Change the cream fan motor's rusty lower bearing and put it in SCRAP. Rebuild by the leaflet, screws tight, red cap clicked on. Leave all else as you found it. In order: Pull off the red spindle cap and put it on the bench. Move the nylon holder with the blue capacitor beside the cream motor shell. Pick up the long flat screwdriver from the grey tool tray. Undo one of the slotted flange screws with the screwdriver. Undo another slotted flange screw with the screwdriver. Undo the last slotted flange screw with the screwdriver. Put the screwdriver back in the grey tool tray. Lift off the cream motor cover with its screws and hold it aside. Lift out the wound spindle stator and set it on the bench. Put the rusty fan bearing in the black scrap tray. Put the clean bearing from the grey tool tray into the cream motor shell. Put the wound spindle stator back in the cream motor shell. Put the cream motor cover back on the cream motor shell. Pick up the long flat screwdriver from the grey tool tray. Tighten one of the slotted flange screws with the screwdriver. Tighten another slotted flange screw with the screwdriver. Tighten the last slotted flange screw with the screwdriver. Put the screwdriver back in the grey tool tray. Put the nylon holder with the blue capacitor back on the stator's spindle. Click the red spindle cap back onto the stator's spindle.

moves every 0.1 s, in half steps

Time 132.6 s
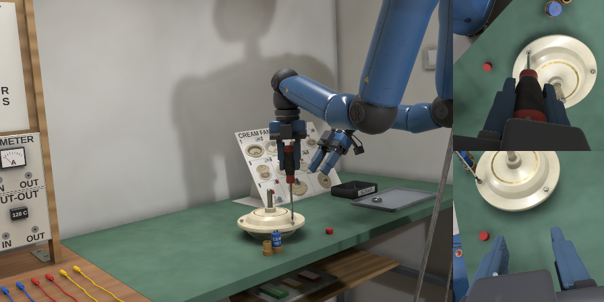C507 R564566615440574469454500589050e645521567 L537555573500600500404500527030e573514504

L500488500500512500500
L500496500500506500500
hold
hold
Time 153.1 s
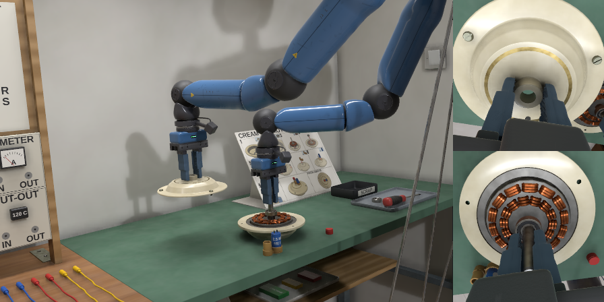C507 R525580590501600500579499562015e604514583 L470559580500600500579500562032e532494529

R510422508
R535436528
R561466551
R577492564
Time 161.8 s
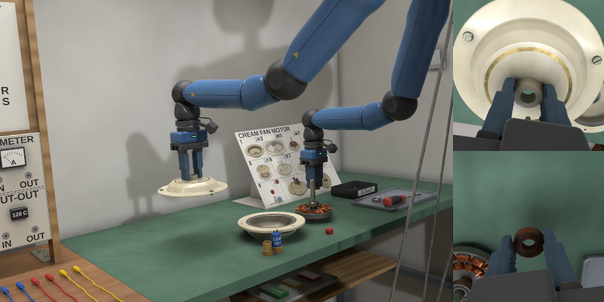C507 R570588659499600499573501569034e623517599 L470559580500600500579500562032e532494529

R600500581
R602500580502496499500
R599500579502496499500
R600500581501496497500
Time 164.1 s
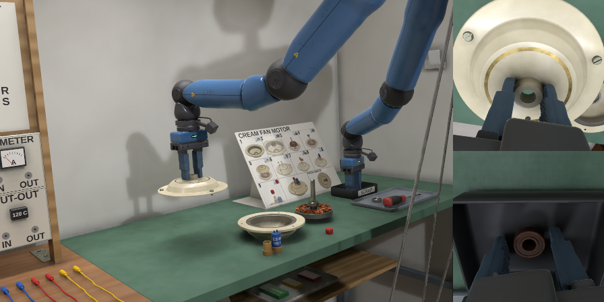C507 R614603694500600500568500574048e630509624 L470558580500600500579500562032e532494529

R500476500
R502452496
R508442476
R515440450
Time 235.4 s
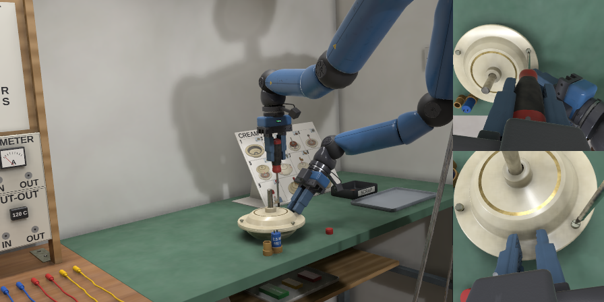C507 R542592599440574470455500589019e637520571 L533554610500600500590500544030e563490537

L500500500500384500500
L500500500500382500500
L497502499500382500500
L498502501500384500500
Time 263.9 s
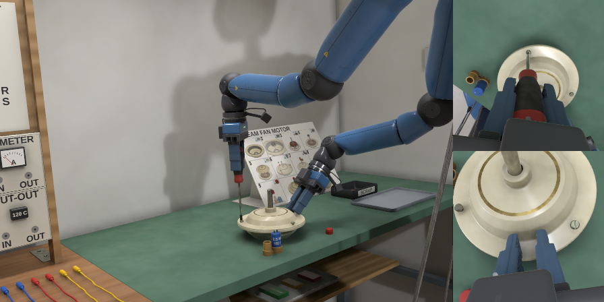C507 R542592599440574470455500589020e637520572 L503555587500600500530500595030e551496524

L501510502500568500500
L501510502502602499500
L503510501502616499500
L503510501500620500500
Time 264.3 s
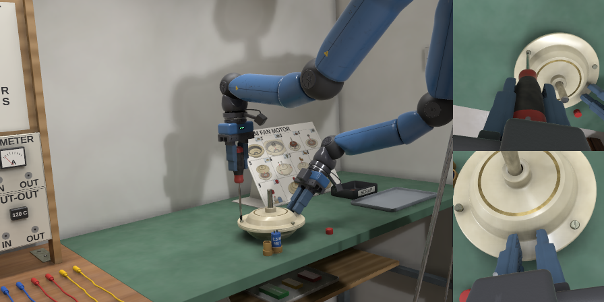C507 R542592599439574470455499590019e637520572 L503556587500600500584500555030e551496524

L502510499500620500500
L502510499500620500500
L501510497500618500500
L501510497500618500500
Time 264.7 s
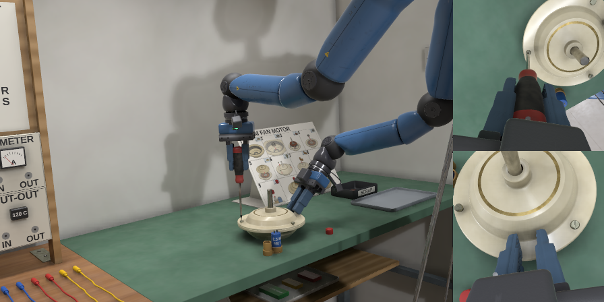C507 R542592599439574470455499590019e637520572 L503556587500600501595500469030e551496523

L501510497500620500500
L501510497500620500500
L501508497500620500500
L498504497500608500500
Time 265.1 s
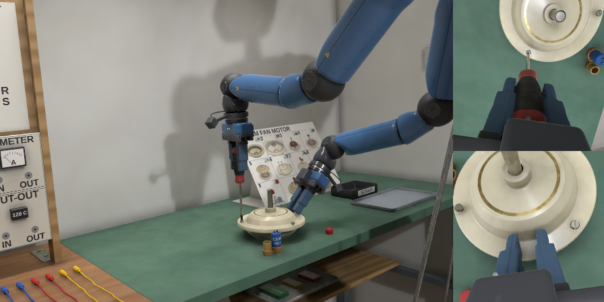C507 R542592599439574470455499590019e637520572 L504556587500600501535501406030e551497523

L499496498500552500500
L500490500500488500500
L499490503500434500500
L499496503500400500500
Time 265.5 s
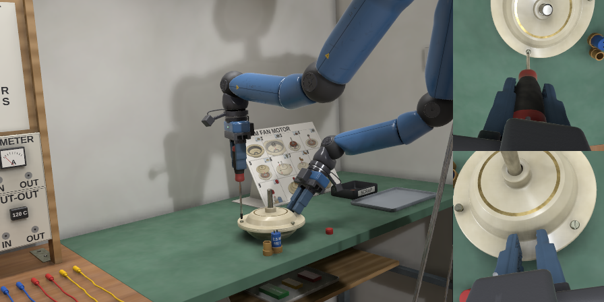C507 R542592599440574470455500589020e637520572 L504554587500600501526501403030e552497523

L499498503500386500500
L499500503499382498500
L498500504499384498500
L497500502500384500500
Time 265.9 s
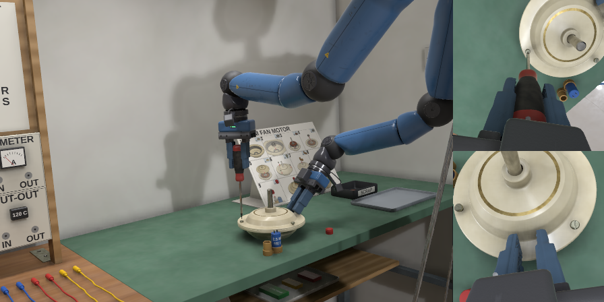C507 R542592599440574470455500589020e637520572 L504554587500600500594500467030e551496523

L497500502500384500500
L498502501499382498500
L496500501500382500500
L496502501500384500500
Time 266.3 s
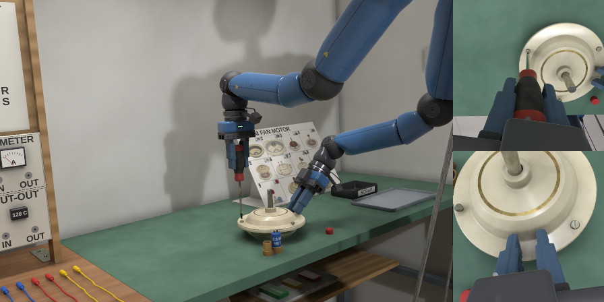C507 R542592599440574470455500589020e637520572 L503554588500600500585500552030e551496524

L497504499502384499500
L497502499502382499500
L499502498499382498500
L499502498499392498500
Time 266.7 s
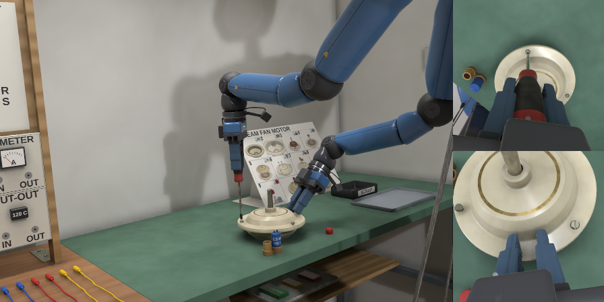C507 R542592599440574470455500589020e637520572 L503555587500600500513500599030e551496524

L497502499500432500500
hold
hold
L500498500500500500500
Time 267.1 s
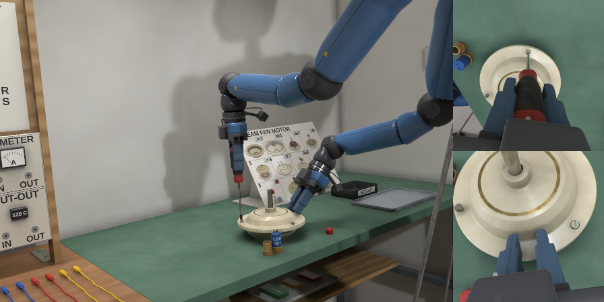C507 R542592599440574470455500589020e637520572 L502555587500600500483500599030e551496523

hold
hold
L500502500
L500502500500502500500
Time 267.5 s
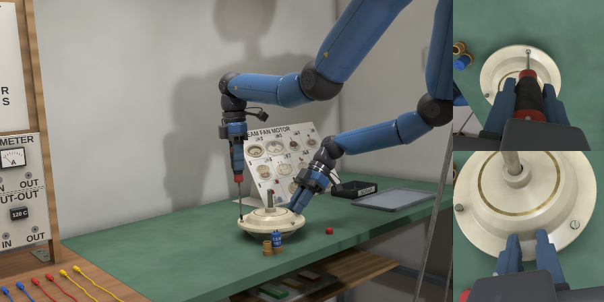C507 R542592599440574470455500589020e637520572 L502555587500600500483500599030e551496523

L500508500500514500500
L499512503500532500500
L499510503500568500500
L501510502500602500500
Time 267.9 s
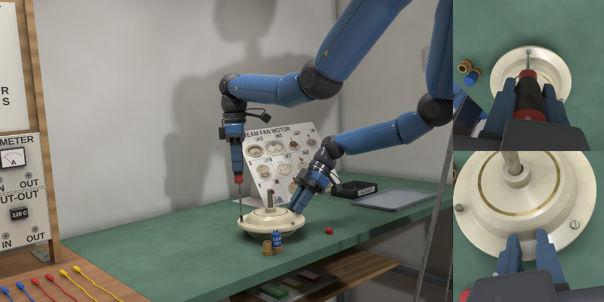C507 R542592599439574470455499590019e637520572 L503556587500600500521500598030e550495524

L501510502500616500500
L501510502500618500500
L502510499502618499500
L502510499502618499500
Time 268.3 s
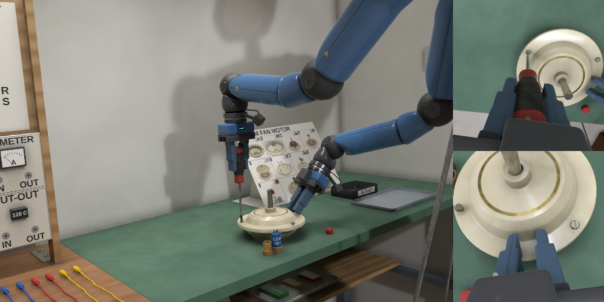C507 R542592599439574470455499590019e637520572 L503556587500600500583500555030e551496524

L502510499500620500500
L502510499500620500500
L502510499500620500500
L502510499500618500500
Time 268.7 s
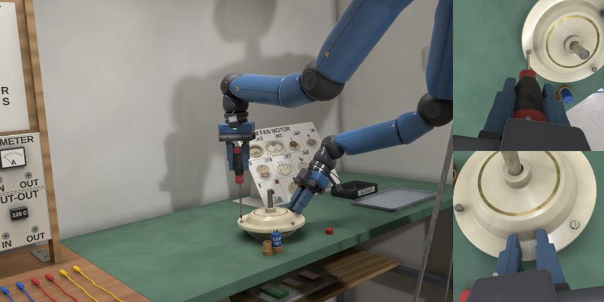C507 R542592599439574470455499590019e637520572 L503556587500600500595500469030e551496523

L501510497500618500500
L499510498500620500500
L498510497500620500500
L498510497500618500500
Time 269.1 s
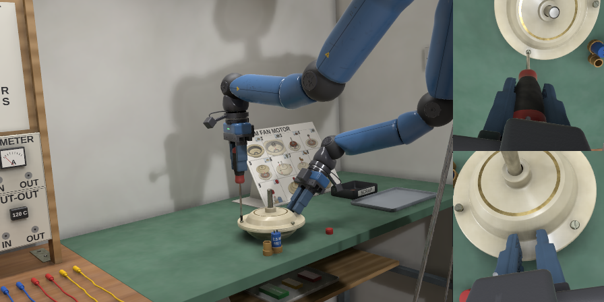C507 R542592599439574470455499590019e637520572 L504556587500600500524500403030e551496523

L498508497500618500500
L499504498500608500500
L497496499500552500500
L498490501500488500500
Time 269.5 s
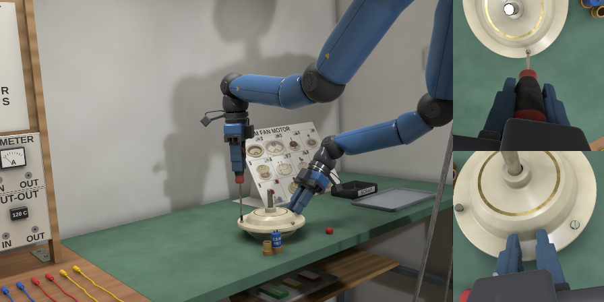C507 R542592599440574470455500590020e637520572 L503555586500600500471500404030e552497523

L498490501500434500500
L501494502500398500500
L501498502500386500500
L499500503499384498500
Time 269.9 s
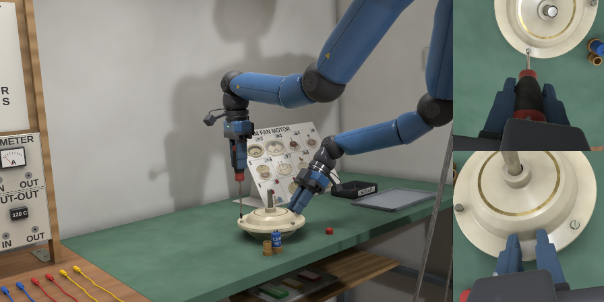C507 R542592599439574470455500590020e637520572 L504554587500600500544500410030e552497523

L498502504499384498500
L498500504500384500500
L499500503500384500500
L498502501500382500500
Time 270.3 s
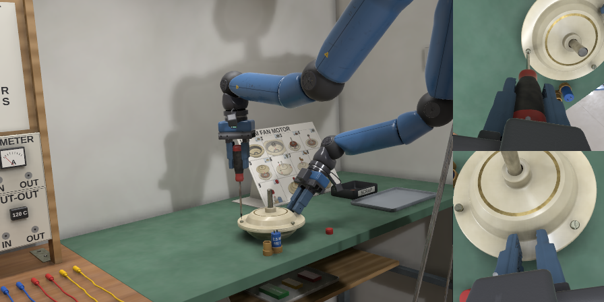C507 R542592599440574470455500589020e637520572 L503554587500600500597500477030e551496523

L497502502500382500500
L496502501502384499500
L497502499502384499500
L497502499499382498500
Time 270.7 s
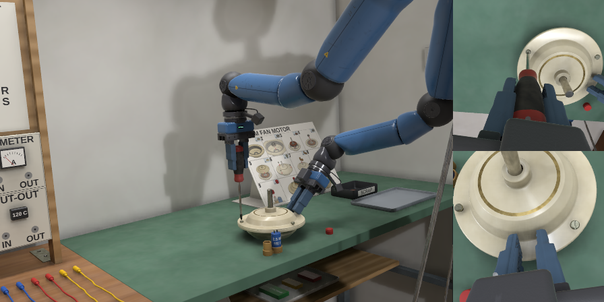C507 R542592599440574470455500589020e637520572 L503555587500600501585500552030e551496523

L497502499499382498500
L497502499500392500500
L498502501500434500500
L498500501500476500500
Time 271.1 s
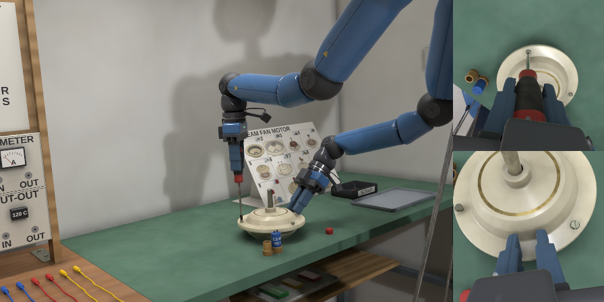C507 R542592599440574470455500589020e637520572 L503555587500600500527500596030e551496524

hold
hold
L500508500500514500500
L500514500500534500500
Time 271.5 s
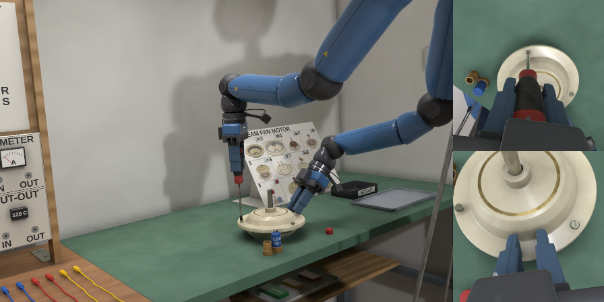C507 R542592599440574470455500589020e637520572 L503556587500600500534500594030e551496523

L501510502500564500500
L501506502500590500500
L503506501500602500500
L502506499500604500500
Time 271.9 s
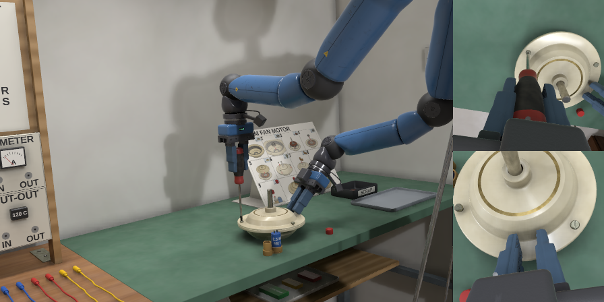C507 R542592599439574470455500590019e637520572 L503556588500600500579500561030e551496524

L502506499500606500500
L502506499500606500500
L502504499500606500500
L502500499500596500500
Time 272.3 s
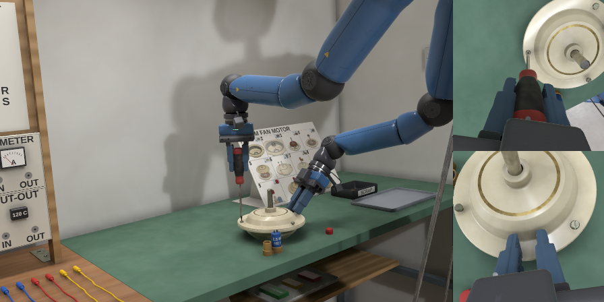C507 R542592599439574470455500590020e637520572 L503556587500600501597500477030e551496523

L500492500500544500500
L498486501500482500500
L498486501500432500500
L498494501499400498500
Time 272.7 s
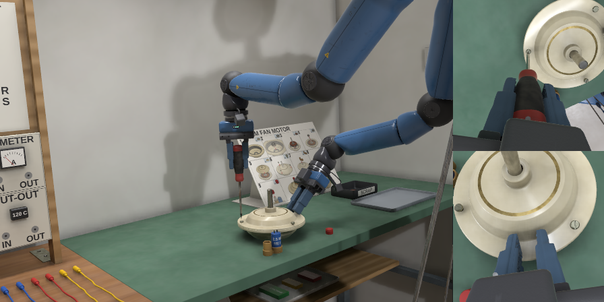C507 R542592599439574470455500589020e637520572 L503554587500600501600500500030e551497523

L497500502499386498500
L496500501500382500500
L497502499500382500500
L497502499500384500500
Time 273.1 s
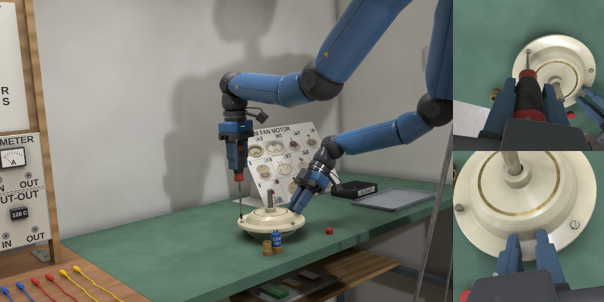C507 R542592599440574470455500589020e637520572 L503555587500600500571500570030e551496523

L497500499502384499500
L499500498502384499500
L499502498499382498500
L497502499499382498500
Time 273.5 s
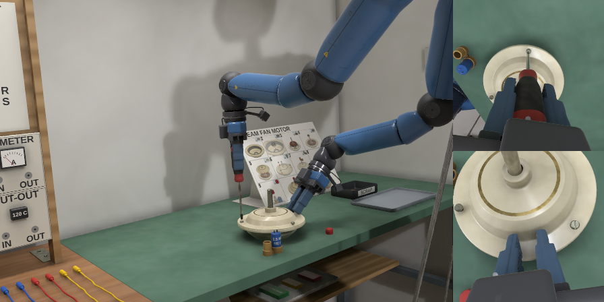C507 R542592599439574470455500589020e637520572 L503555587500600500479500598030e551496523

L497502499500384500500
L499502498500384500500
L501502497500384500500
L501502497500392500500
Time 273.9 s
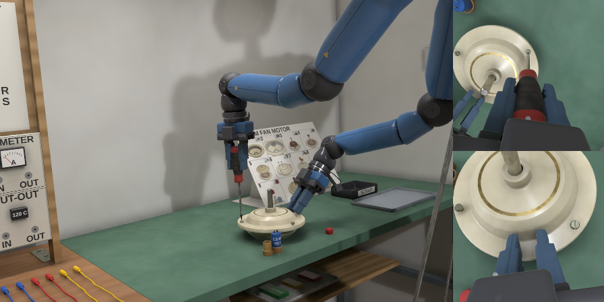C507 R542592599440574470455500589020e637520572 L503555587500600500412500547030e551496523

L500500500500432500500
L500500500500476500500
hold
L500500500500500500500
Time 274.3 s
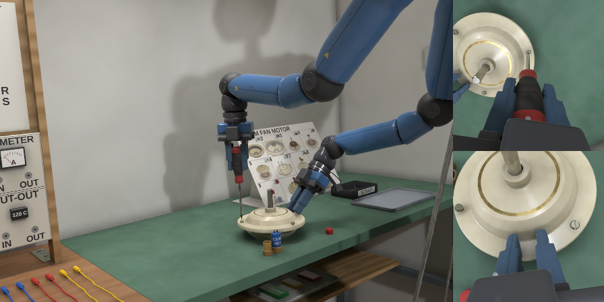C507 R542592599440574470455500589020e637520572 L503555586500600500404500528030e551497523

L498498501500498500500
L499500503500492500500
L499500503500486500500
L500506500500488500500
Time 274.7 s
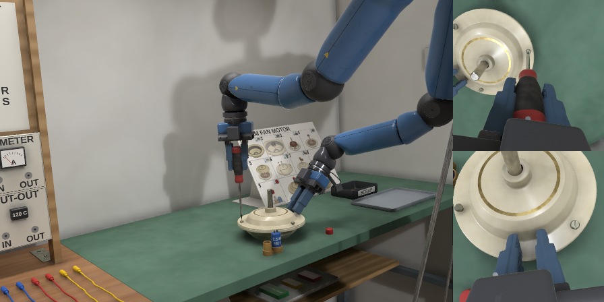C507 R542592599440574470455500589020e637520572 L503555587500600500403500522030e551496523

L500512500500496500500
L500510500500508500500
L498510501500514500500
L498510501500510500500
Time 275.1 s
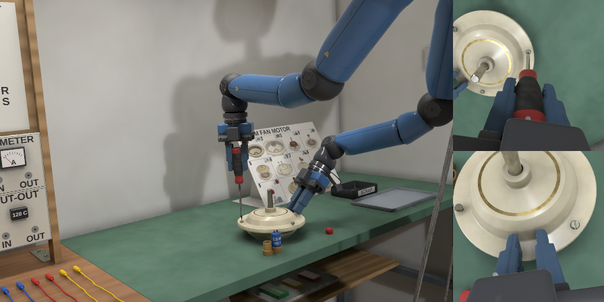C507 R542592599439574470455499590019e637520572 L503556587500600500403500526030e551496523

hold
hold
L499500498502494499500
L499492498502488499500
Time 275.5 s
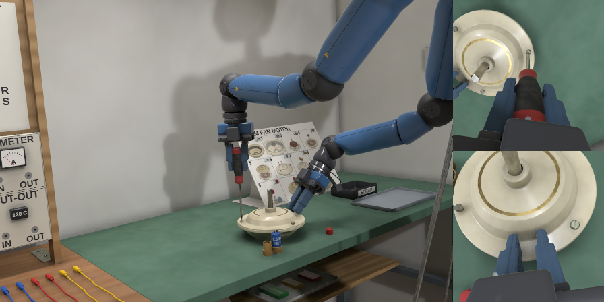C507 R542592599439574470455500590020e637520572 L503556587500600501403500523030e551496523

L498492501500490500500
L500498500
hold
hold
hold
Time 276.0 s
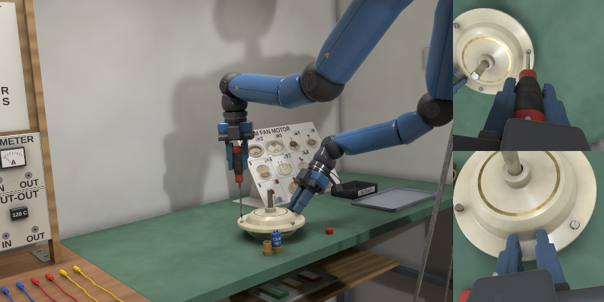C507 R542592599439574470455500590020e637520572 L503555586500600500402500520030e551497523

L498500501500508500500
L498502501500512500500
L498508501500500500500
L498514501500488500500
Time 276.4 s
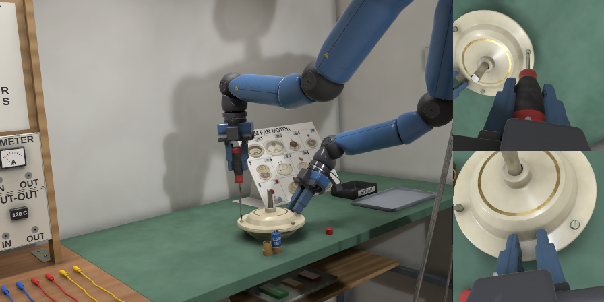C507 R542592599439574470455500589020e637520572 L503556587500600500403500524030e551496523

L498510501500498500500
L500510500500514500500
L500510500500520500500
L500510500500518500500
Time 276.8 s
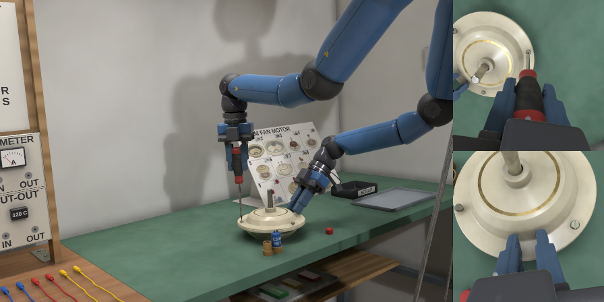C507 R542592599439574470455499590019e637520572 L503556587500600500404500529030e551496523

L500510500502512499500
hold
hold
L500510500500528500500
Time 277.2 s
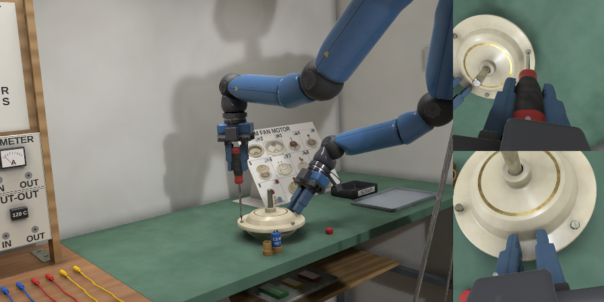C507 R542592599439574470455499590019e637520572 L503556587500600500406500534030e551496523

L498510501500556500500
L498510501500564500500
L498508501500564500500
L500508500500560500500
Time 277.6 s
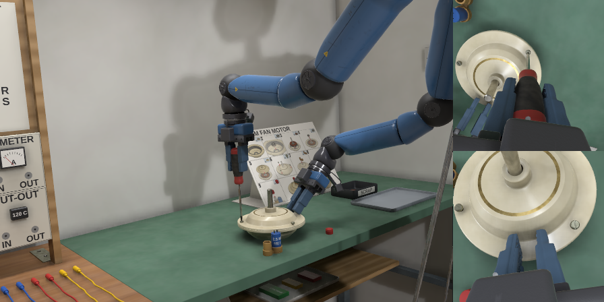C507 R542592599439574470455500590019e637520572 L503556587500600500429500571030e551496524

L500508500500556500500
L500508500500554500500
L500508500500552500500
L500508500500540500500
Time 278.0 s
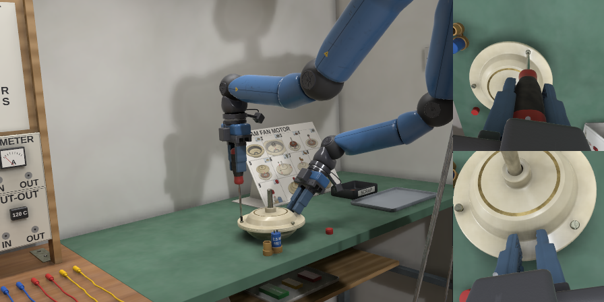C507 R542592599439574470455500590019e637520572 L503556587500600500462500592030e551496523

L500508500500526500500
L498508501500522500500
L498508501500520500500
L500508500500520500500
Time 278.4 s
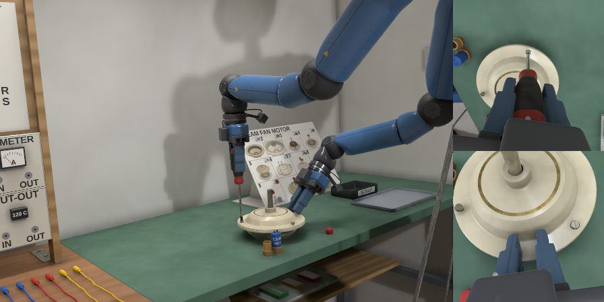C507 R542592599439574470455499590019e637520572 L503556587500600500477500597030e551496524

L500508500500520500500
L500508500500520500500
L500508500500520500500
L500508500500522500500
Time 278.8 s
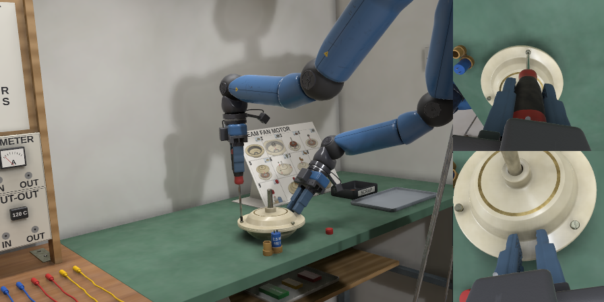C507 R542592599439574470455500590019e637520572 L503556587500600500489500599030e551496524

L500508500500522500500
R498500501 L498500501500496500500
hold
hold
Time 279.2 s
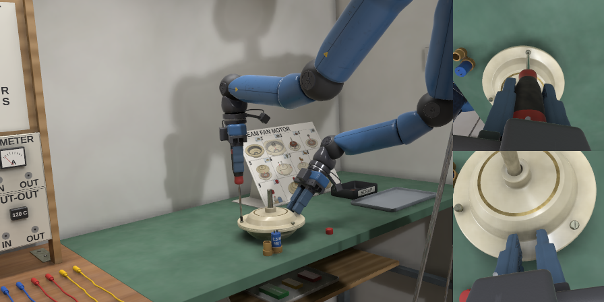C507 R542592599440574470455500590019e637520572 L503556587500600500491500600030e551496524

hold
hold
L500494500
L500488500
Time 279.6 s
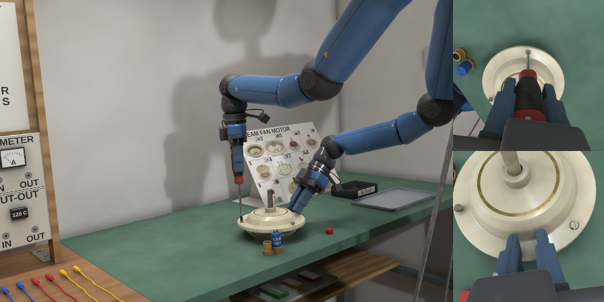C507 R542592599440574470455500590019e637520572 L503556587500600500491500600030e551496523

L500490500
hold
hold
R500504500 L508482495500492500500
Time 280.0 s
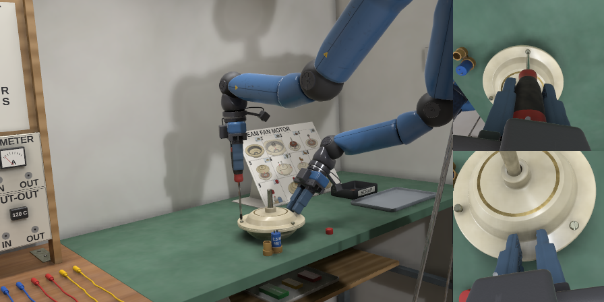C507 R542592599440574470455500590019e637520572 L502555587500600500491500600030e551496523

R499506498 L521464491500480500500
L546466482500456500500
L570478471499434498500
L581488466499424498500
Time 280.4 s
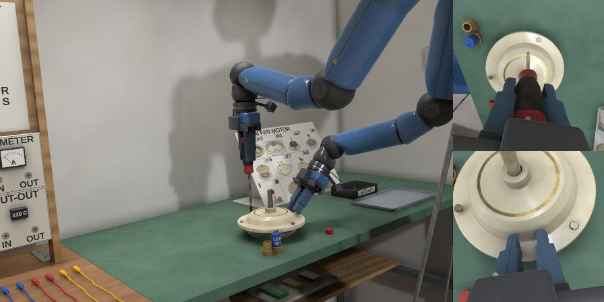C507 R542592599439574470455500589020e637520572 L512548583499600501461499592030e557503518

L582496465499422498500
L582506465499422498500
L580514465499424498500
L567518471499436498500
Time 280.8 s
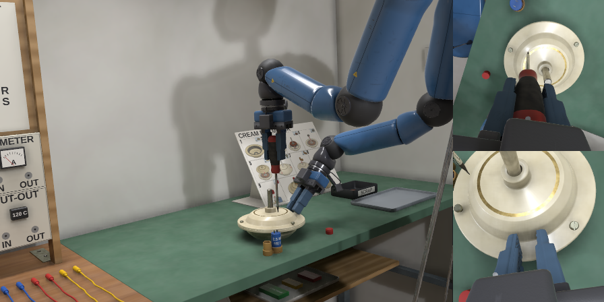C507 R542592599439574470455500589020e637520572 L530549576499600500416500555030e568511509

L551518479500450500500
L528516489500470500500
L511514495
L503512501501498497500
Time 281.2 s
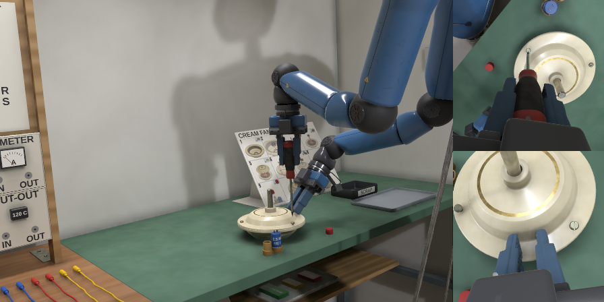C507 R542592599439574470455500589019e637520572 L538552572499600500406499533030e573514504

L498512501
L497508499500500500500
hold
hold
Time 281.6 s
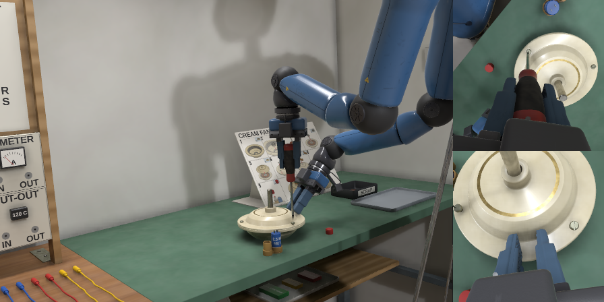C507 R542592599440574470455500589020e637520572 L537554572500600500405500533030e573514503

hold
L498500501500498500500
L497500502
L497506502500512500500
L498512501500532500500
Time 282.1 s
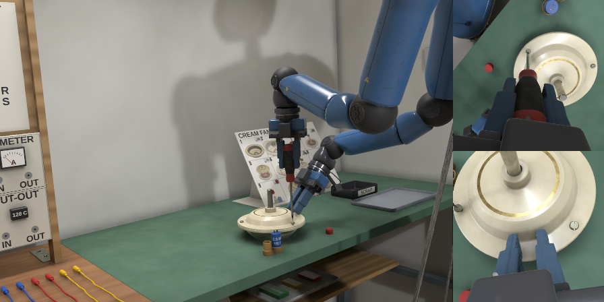C507 R542592599440574470455500589019e637520572 L537555573500600500406500535030e573514504

L498510501500568500500
L499504503500600500500
L499504503500614500500
L499504503500618500500
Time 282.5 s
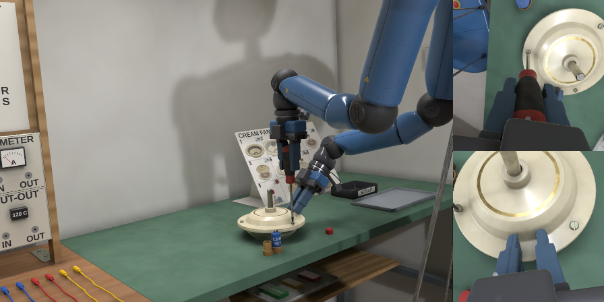C507 R542592599439574470455500590019e637520572 L537555573500600500448500586030e573514504

L499504503500620500500
L500504500500620500500
L500504500500618500500
L500504500500618500500
